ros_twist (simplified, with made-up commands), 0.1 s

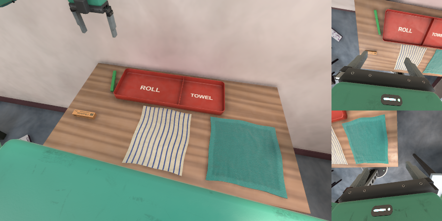R 393 -447 274, 3 18 -98, 11 -98 -18, 110. L 611 388 364, 0 0 -100, 0 -100 0, 110. Base. Head 14 55. Camera 123 17 673, 55 14 -82, 24 -97 0

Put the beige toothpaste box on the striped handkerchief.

right_twist: {linear: {x: 0.088, y: 0.061, z: -0.146}, angular: {x: 0.25, y: -0.04, z: 0.39}}
right_gripper: {position: 0.110}
left_twist: {linear: {x: 0.000, y: 0.000, z: 0.000}, angular: {x: 0.00, y: 0.00, z: 0.00}}
left_gripper: {position: 0.110}
cmd_vel: {linear: {x: 0.000, y: 0.000}, angular: {z: 0.00}}
head: {pan: 0.00, tilt: 0.00}
